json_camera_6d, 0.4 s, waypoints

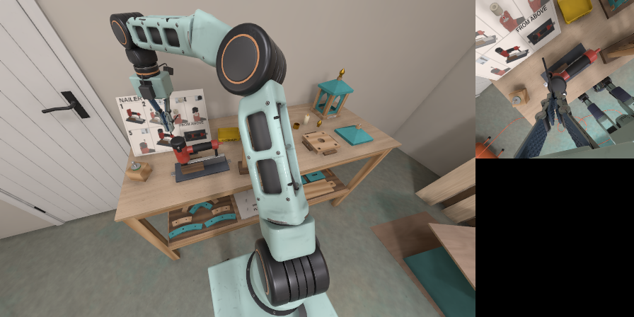R -258 -121 593, 0 68 73, 100 7 -7, 3. Base. Camera 616, 0 -69 -72
{"arm": {"position": [-0.258, -0.121, 0.593], "rotation": [0.096, -0.725, 0.682, 0.995, 0.071, -0.065], "gripper": 0.003}, "base": [0.000, 0.000, 0.000]}

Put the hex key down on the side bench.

{"arm": {"position": [-0.255, -0.040, 0.519], "rotation": [-0.032, -0.722, 0.691, 0.999, -0.023, 0.022], "gripper": 0.000}, "base": [0.000, 0.000, 0.000]}
